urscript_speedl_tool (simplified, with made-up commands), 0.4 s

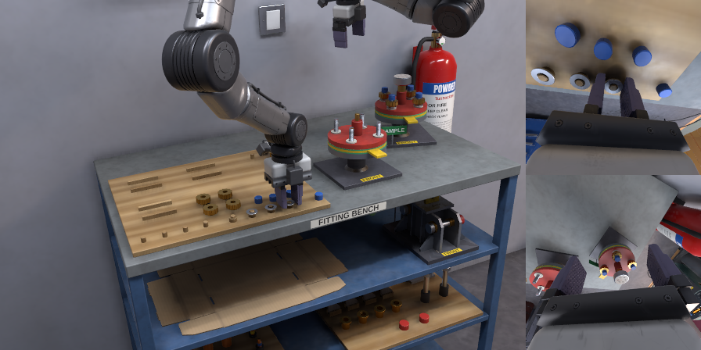R 240 317 1628, 7 99 14, 61 -16 78, 94. L 26 576 1108, 0 100 0, 93 0 37, 26. Base. Camera 609, -2 42 91, 100 6 0

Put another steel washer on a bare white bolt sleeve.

right: speedl(in_tool([0.000, 0.000, 0.000, 0.00, 0.00, 0.00]), a=5)
right: rq_move(0)
left: speedl(in_tool([0.008, 0.010, -0.042, 0.00, 0.00, 0.00]), a=5)
left: rq_move(207)
set_base([0.000, 0.000, 0.000])
